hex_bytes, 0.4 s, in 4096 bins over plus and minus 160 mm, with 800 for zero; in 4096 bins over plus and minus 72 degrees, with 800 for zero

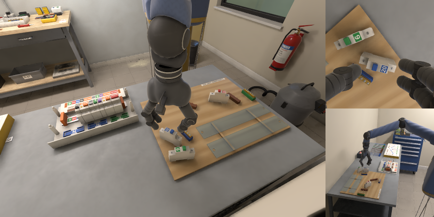R 7 362 285, 0 100 0, -95 0 33, 58, tips 0 -41 176, 15 39 178, -15 40 178. Base. Camera 1337, -2 71 70, 100 3 0

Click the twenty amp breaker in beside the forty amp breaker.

7FF7F281A8008008009F5800800800800800800800800800800800801
